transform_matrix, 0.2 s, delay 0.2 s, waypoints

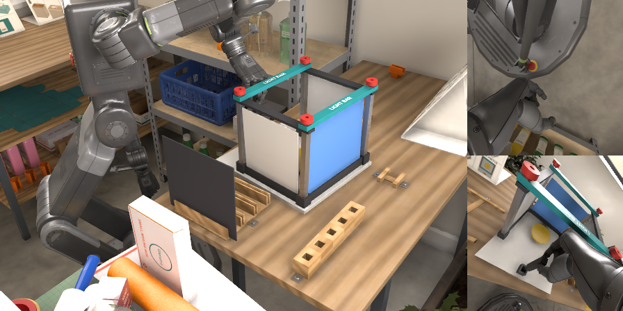R 373 -161 965, -1 0 -100, 42 -91 0, 3, tips 16 34 124, 16 59 125, 7 45 63, -10 43 56, -22 42 51. L 56 309 388, 14 72 -68, -8 69 72, 27, tips 15 -17 124, 15 -76 126, 7 -44 74, -10 -40 66, -21 -39 59. Base. Camera -68 -1364 1629, 24 79 -56, 95 -32 -5
right matrix: 0.908 0.418 -0.012 0.373 0.418 -0.908 -0.002 -0.161 -0.012 -0.003 -1.000 0.965; gripper: 0.003; thumb: 0.016 0.034 0.124; index: 0.016 0.059 0.125; middle: 0.007 0.045 0.063; ring: -0.010 0.043 0.056; little: -0.022 0.042 0.051
left matrix: -0.987 -0.081 0.138 0.056 0.044 0.691 0.721 0.309 -0.154 0.718 -0.679 0.388; gripper: 0.027; thumb: 0.015 -0.017 0.124; index: 0.015 -0.076 0.126; middle: 0.007 -0.044 0.074; ring: -0.010 -0.040 0.066; little: -0.021 -0.039 0.059
base: 0.000 0.000 0.000

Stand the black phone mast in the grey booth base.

right matrix: 0.908 0.419 -0.009 0.373 0.419 -0.908 -0.001 -0.161 -0.008 -0.003 -1.000 0.934; gripper: 0.000; thumb: 0.020 0.060 0.113; index: 0.021 0.034 0.113; ring: -0.011 0.043 0.056; little: -0.021 0.042 0.050
left matrix: -0.987 -0.081 0.138 0.055 0.045 0.691 0.722 0.309 -0.154 0.719 -0.678 0.388; index: 0.015 -0.075 0.126; ring: -0.010 -0.040 0.065
